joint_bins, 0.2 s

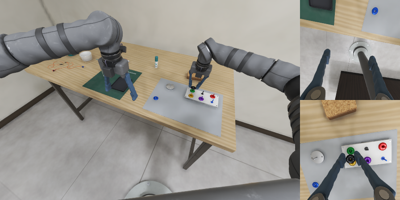R joints 84 49 -87 87 -135 101 -144, 626 -339 71, 16 -9 -98, -48 -88 0, 27. L joints 98 30 -87 104 138 -117 86, 484 84 190, 0 0 -100, -48 -88 0, 124. Camera 98 -8 562, 66 -7 -75, -10 -100 0

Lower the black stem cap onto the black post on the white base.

128 140 127 129 132 124 120 50 128 128 128 128 128 128 128 255
